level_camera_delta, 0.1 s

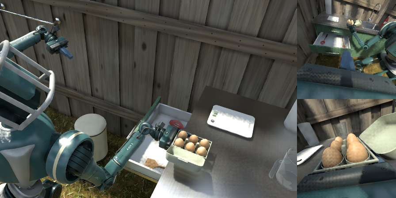R 224 846 732, 91 1 -42, -42 1 -91, 98. L -381 679 1170, 78 37 -51, -55 0 -84, 0. Camera 1169, 3 63 78, 100 -5 0

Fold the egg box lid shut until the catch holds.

R499494501500500499486 L500500500500500500501
